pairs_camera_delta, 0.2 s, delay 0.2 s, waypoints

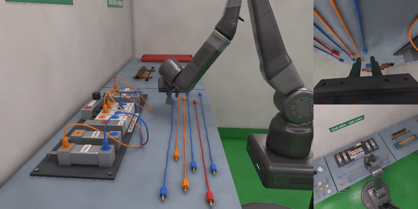R 70 -45 1122, 7 34 94, -100 -3 9, 24. Base. Camera 1194, -1 -94 -34

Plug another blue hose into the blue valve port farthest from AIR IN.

position x=+3 y=+12 z=+36 rotation rx=+0.0 ry=-0.4 rz=+0.0 | base forward=+0 left=+0 turn_left=+0.0
